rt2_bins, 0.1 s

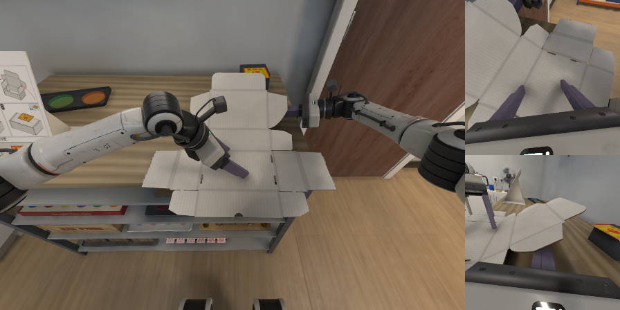R 676 -118 866, 25 93 -26, 97 -26 0, 0. L 479 -3 839, 29 -48 -83, -86 -51 0, 95. Base. Head 0 49. Camera 145 0 1242, 66 0 -75, 0 -100 0

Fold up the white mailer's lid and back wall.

0 128 128 128 128 128 128 254 128 136 135 127 128 123 81 128 128 128 128 128
